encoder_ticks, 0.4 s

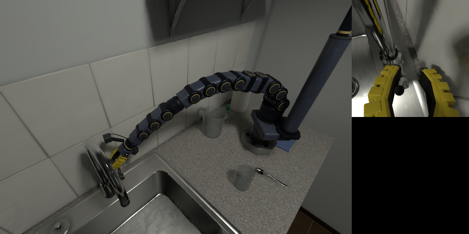R joints -15 25 -4 11 4 5 -2, 662 247 138, 67 27 -70, 38 -93 0, 25. Camera 403 641 683, 4 -78 -63, -100 -5 0
1877,2338,2005,2167,2088,2107,2025,25

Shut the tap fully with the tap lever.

1872,2333,2008,2176,2083,2101,2033,35
